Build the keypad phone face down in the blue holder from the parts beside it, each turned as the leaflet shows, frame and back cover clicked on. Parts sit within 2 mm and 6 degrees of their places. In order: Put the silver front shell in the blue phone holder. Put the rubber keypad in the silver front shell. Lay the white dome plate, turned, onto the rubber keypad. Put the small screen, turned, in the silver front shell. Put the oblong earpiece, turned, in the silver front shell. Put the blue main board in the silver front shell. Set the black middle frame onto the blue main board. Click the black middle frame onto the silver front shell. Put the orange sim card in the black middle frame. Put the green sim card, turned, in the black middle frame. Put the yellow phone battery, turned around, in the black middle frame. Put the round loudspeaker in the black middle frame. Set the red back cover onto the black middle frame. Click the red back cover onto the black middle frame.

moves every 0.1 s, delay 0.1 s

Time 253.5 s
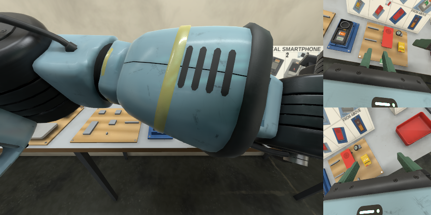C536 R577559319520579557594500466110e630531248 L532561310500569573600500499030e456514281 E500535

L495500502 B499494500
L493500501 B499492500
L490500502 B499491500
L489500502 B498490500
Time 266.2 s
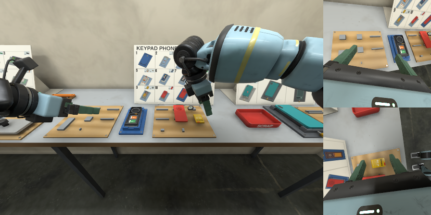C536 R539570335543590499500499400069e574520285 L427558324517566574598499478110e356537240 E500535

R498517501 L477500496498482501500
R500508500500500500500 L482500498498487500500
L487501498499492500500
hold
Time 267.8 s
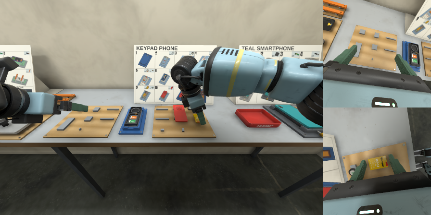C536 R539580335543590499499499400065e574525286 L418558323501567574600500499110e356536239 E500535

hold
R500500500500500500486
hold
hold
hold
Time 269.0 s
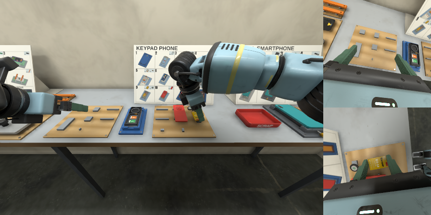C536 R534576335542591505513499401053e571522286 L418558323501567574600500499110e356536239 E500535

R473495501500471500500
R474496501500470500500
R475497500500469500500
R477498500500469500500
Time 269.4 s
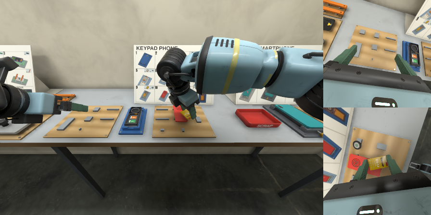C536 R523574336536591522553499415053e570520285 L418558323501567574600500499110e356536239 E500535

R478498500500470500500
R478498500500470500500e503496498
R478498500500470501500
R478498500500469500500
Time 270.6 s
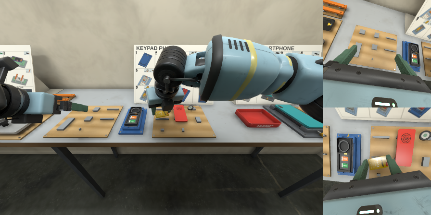C536 R494572335485591539593500536053e574525286 L418558323501567574600500499110e356536239 E500535

R477499497500469500500
R477500497500469500500
R478500497500470500500
R477499496500470500500
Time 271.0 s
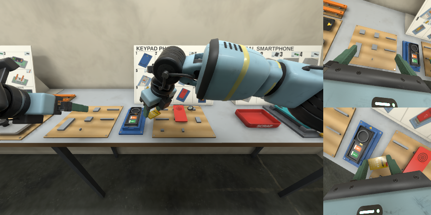C536 R485572334469591528568500573053e571529288 L418559323501567574600500499110e356537239 E500535

R476499496500469500500
R474500496500469501500
R474501496500471501500
R476502496500475500500
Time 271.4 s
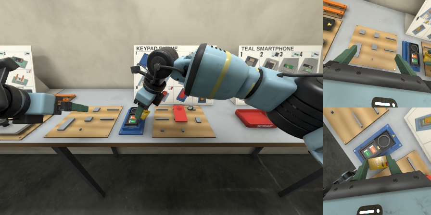C536 R474572333459591511529501596053e561534290 L418559323501567574600500499110e356536239 E500535

R479502497501480500500
R485504498501487500500
R491505499500493500500
R496504499500497500500
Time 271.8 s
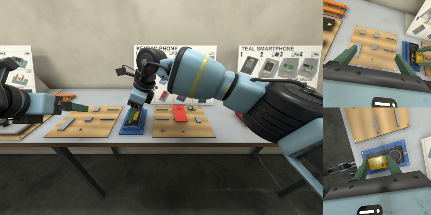C536 R467573332458591502505500600053e554536290 L418559323501567574600500499110e356537239 E500535

hold
R500500500
hold
hold
R499502500
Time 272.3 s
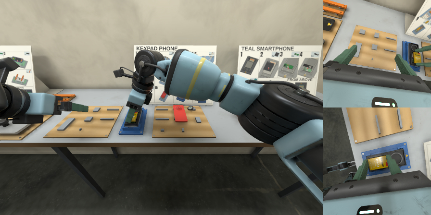C536 R466574331458591500502500600053e553537290 L418559323501567574600500499110e356537239 E500535

R499504500500499499500
R500504500
R500503500
hold
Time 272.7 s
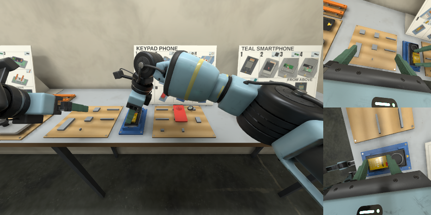C536 R465575331458591500501500600053e552538290 L418559323501567574600500499110e356537239 E500535

hold
hold
R500499501501500499500
hold
hold
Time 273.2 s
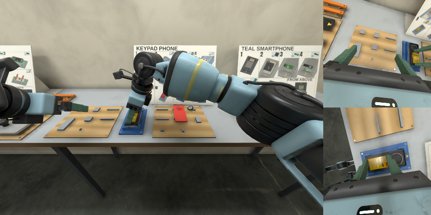C536 R465575332459591501501500600053e552537290 L418559323501567574600500499110e356537239 E500535

R500501499
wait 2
R500500500
hold
R500500500500500500508
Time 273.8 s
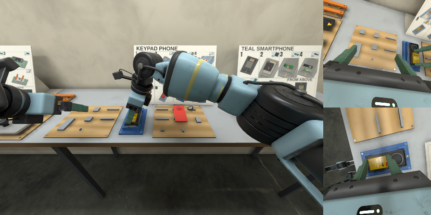C536 R465575331459591501501500600053e552537290 L418559323501567574600500499110e356537239 E500535

hold
hold
hold
R500499500
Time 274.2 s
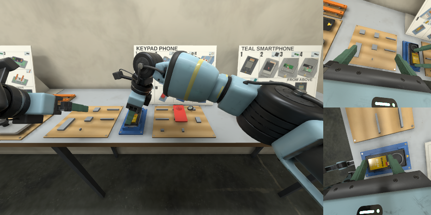C536 R465575331459591501501500600061e552537290 L418559323501567574600500499110e356537239 E500535

R500496500
R500493500
hold
R500498500
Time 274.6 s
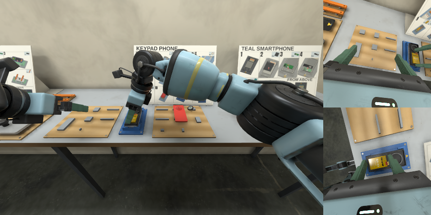C536 R465573331459591501501500600061e552536290 L418559323501567574600500499110e356537239 E500535

hold
hold
R500496500500503501500
R500493499500506502500
R500493498500513505500
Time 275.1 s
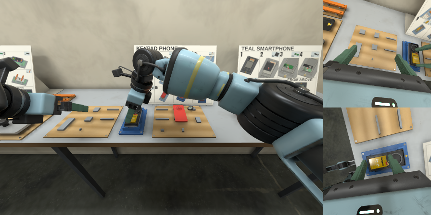C536 R465572331458591502504500600061e553536290 L418559323501567574600500499110e356537239 E500535

R500496497501519507460
R501497498502523508460
R501498498502526508460
R502499498503527509465e520487497 L500500500500499500500
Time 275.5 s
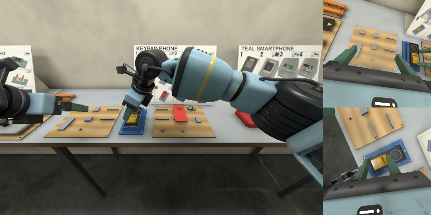C536 R466570330452586517533499594035e562534290 L418559323501567574600500499110e356537239 E500535

R501499497504527509500
R502499497505527508500
R501499497506527507500
R501499497506527507500
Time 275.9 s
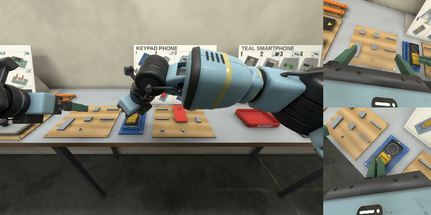C536 R466570329454580539563499577004e566529288 L418558323500567574600500500110e356536239 E500535

R501500497506527506500
R502500497507528505500
R502501496508528505500
R501501495509527504500
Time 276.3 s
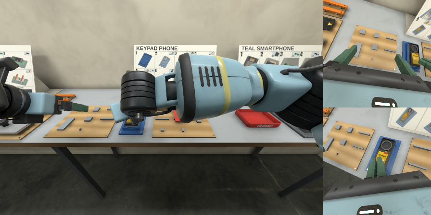C536 R467570328470570565591500542004e558524288 L418558323500567574600500500110e356536239 E500535

R501501495509526503500
R501502496507523502500
R501503496506518501500
R501505497504512500500
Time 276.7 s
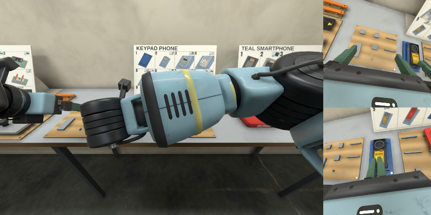C536 R467570326492561579599500510004e548524287 L418559323500567574600500500110e356536240 E500535

R501507498502507500500
hold
hold
R500500500
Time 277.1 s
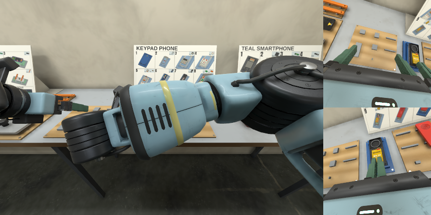C536 R468572325501558582600500498004e542525286 L418559323500567574600500500110e356536239 E500535

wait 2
R500503500
R500505500
R500505500
R500503500
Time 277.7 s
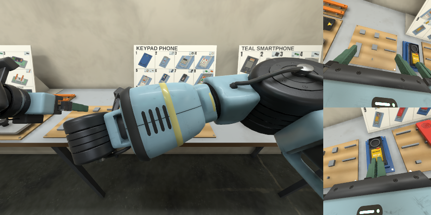C536 R468574325501558582600500498004e542526286 L418559323500567574600500500110e356536239 E500535

R500502500
R500502500
hold
hold
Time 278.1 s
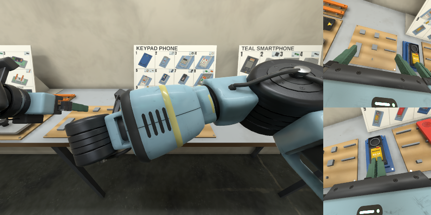C536 R468575325501558582600500498004e542526287 L418559323500567574600500500110e356536239 E500535

hold
R500500501
hold
R500500502
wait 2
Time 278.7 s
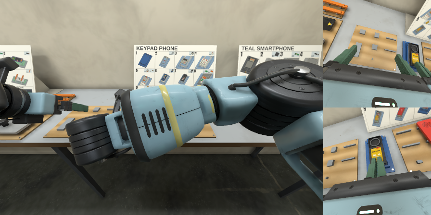C536 R468575326501558582600500498004e542527287 L418559323500567574600500500110e356536239 E500535

hold
R500498500
R500495500
R500492500
R500491500500500499540
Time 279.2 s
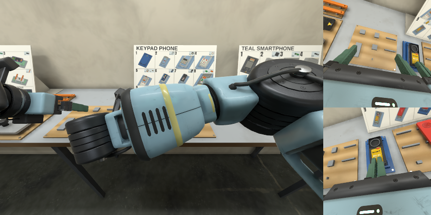C536 R468573326501558582600500498004e542526286 L418559323500567574600500500110e356536239 E500535

R500492501500500499540
R500494500500500500536
hold
hold
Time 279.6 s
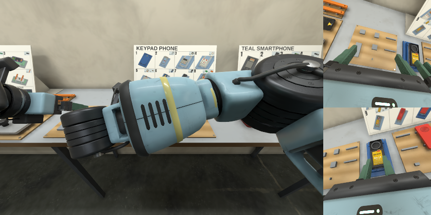C536 R468570326501558582600500498045e542524286 L418559323500567574600500500110e356536239 E500535

hold
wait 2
R504495502500499500500e506493499
R509491505499497500500
R520491511499492499500
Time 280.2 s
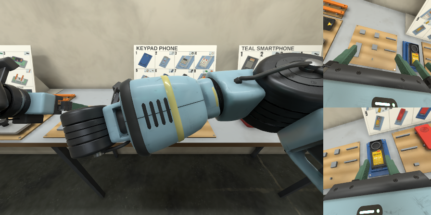C536 R468570326501558582600500499046e543523286 L418559323500567574600500500110e356536239 E500535

R529495515498486499500
R536498519497481498500
R538500520497478497500
R536502519497476497500e567506492
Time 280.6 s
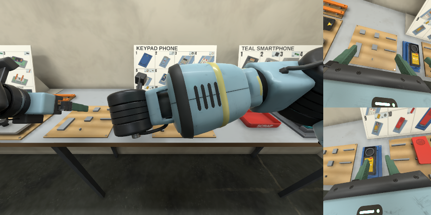C536 R482567333484561578598498522046e570523286 L418558323500567574600500500110e356536239 E500535

R534502518497476497500e560507488
R534502517497475497500e553507485
R534503517498475496500e546508484
R531502516499477496500e535504485
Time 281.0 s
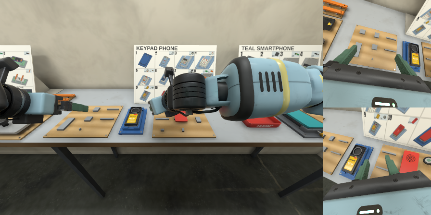C536 R497568340460565564583496555046e593526280 L418558323500567574600500500110e356536239 E500535

R528503514499479497500e526502487
R527502514499480497500
R528503514500480497500
R528503514500480497500e514528498
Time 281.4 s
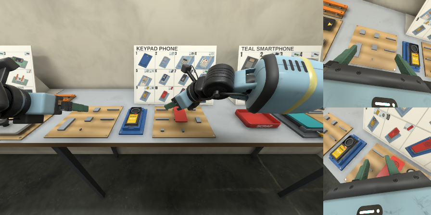C535 R508569346447568551565494576046e601528277 L418559323500567574600500500110e356536240 E500535

R532505515500479496500e510537501
R536507516500478496500
R534508516500481497500
R528507514501486498500
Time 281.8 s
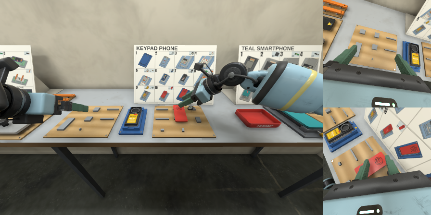C536 R523571353437571531536492593046e605542276 L418558323500567574600500500110e356536239 E500535

R519510509501492498500
R511511505500496499500
hold
R501502500
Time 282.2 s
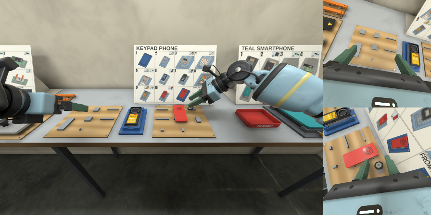C536 R531575356435572524525491596046e605545277 L418558323500567574600500500110e356536239 E500535

R500500500
hold
R499501500500500499497
R499505500
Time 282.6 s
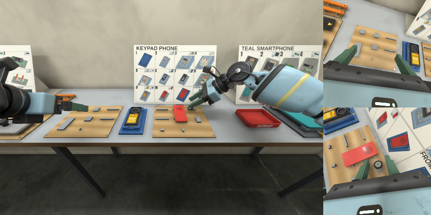C536 R531575357435572524525491596046e605545277 L418558323500567574600500500110e356536239 E500535

R499509500500500500500
R500512500
R501510500
R500507500
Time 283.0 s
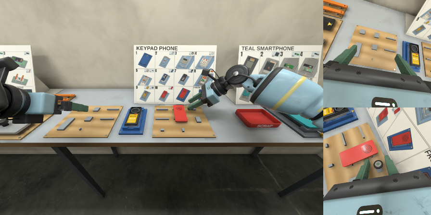C536 R530579356435572524525491596043e605547277 L418558323500567574600500500110e356536239 E500535

R500505500
hold
hold
hold
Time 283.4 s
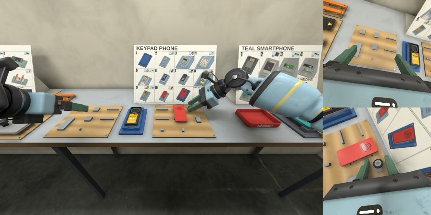C536 R530581356435572524525491596043e605547277 L418558323500567574600500500110e356536239 E500535

R500500500500500500485
hold
hold
hold
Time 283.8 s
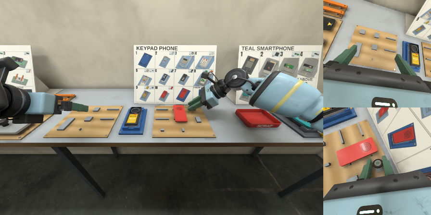C536 R530581356435572524525491596029e605547277 L418558323500567574600500500110e356536239 E500535

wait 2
R500494500
R499489500
R495486499
R488486498500500501500
R472487495500500504500
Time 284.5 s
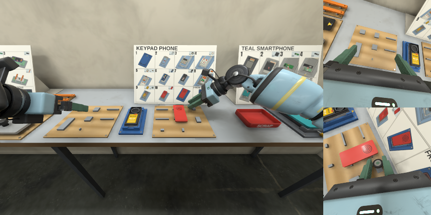C536 R529577356435572524525491596029e604545278 L418558323500567574600500500110e356536239 E500535

R457489492500500506500e487496508
R446493490500500508500e483499510
R439493489500500511500e480503511
R437496488500500512500
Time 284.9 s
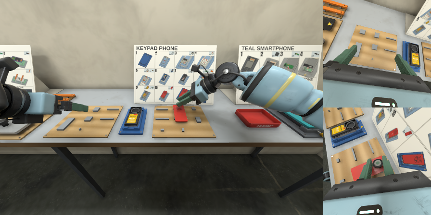C536 R510572353428565524526493596029e597545282 L418558323500567574600500500110e356536239 E500535

R438496489500500512500
R437497488500500512500
R439498489500501512500
R448499490500501509500
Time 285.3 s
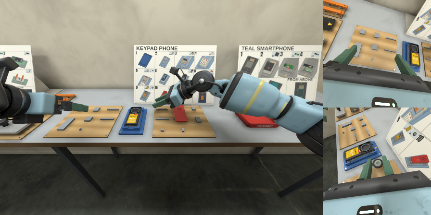C536 R486571349419554524527498596029e588548286 L418558323500567574600500500110e356536239 E500535

R460501492500501506500
R474503495500500504500
R485506498
R494504500
